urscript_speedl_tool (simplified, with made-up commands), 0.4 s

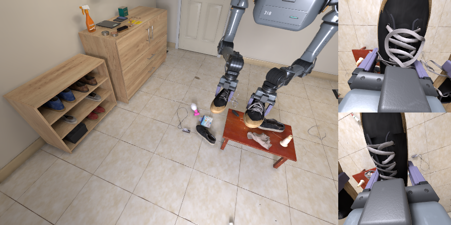R 351 627 747, -7 99 -12, -85 0 53, 70. L 521 627 640, -7 99 -12, -85 0 53, 87. Base. Camera 1405, 2 72 69, 100 -3 0

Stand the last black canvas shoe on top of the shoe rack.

right: speedl(in_tool([0.000, 0.000, 0.000, 0.00, 0.00, 0.00]), a=5)
right: rq_move(90)
left: speedl(in_tool([0.000, 0.000, 0.000, 0.00, 0.00, 0.00]), a=5)
left: rq_move(126)
set_base([0.038, -0.009, -0.046])
